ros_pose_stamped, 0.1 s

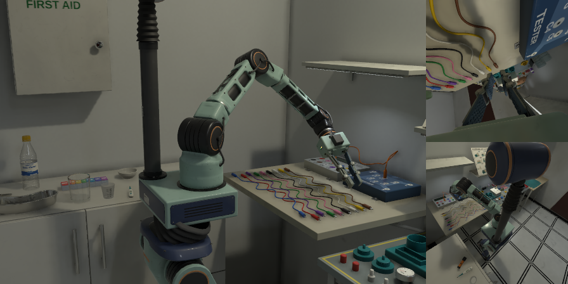R 574 -57 77, -1 -76 -65, 98 -12 13, 21. Base. Camera -482 -1178 555, 41 88 -23, 91 -42 0
pose: {position: {x: 0.5740, y: -0.0565, z: 0.0769}, orientation: {x: 0.698, y: 0.579, z: -0.271, w: 0.321}}
gripper: {position: 0.0207}
base: {forward: 0.0000, left: 0.0000, turn_left: 0.000}

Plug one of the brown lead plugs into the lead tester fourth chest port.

pose: {position: {x: 0.5711, y: -0.0673, z: 0.0519}, orientation: {x: 0.632, y: 0.616, z: -0.324, w: 0.341}}
